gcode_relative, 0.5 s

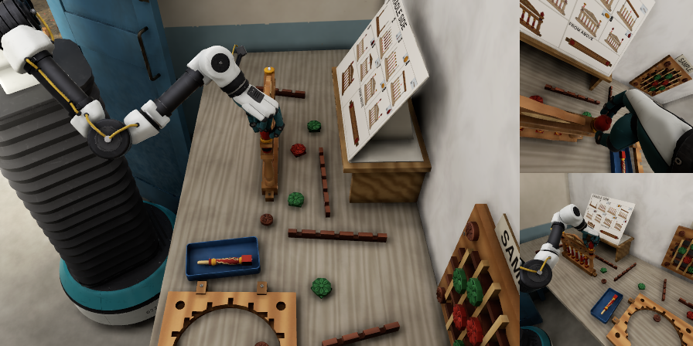R 462 -523 241, -1 -1 -100, 63 -78 0, 31, tips 16 23 124, 24 69 126, 6 68 126, -10 41 56, -22 41 51. Base. Camera 42 -1302 1024, 31 61 -73, 86 -51 -6

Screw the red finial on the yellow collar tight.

G91 G1 X-0.1 Y1.3 Z0.2 A0.2 B0.0 C48.3 S29.1
M100 (thumb) 0.0 1.7 0.0
M100 (middle) -0.1 -1.1 -0.8
